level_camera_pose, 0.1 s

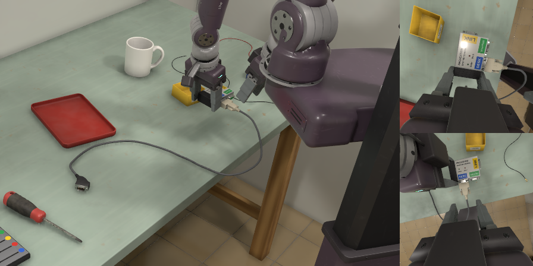R 247 829 1432, -26 94 22, 63 -1 77, 45. L 147 889 1470, 17 97 20, 78 0 -63, 55. Camera 986, 8 56 83, 99 -15 0
R562707608474594522563499577045 L537722617517597520578500437055

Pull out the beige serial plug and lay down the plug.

R558711611 L537722617517596520578500437045
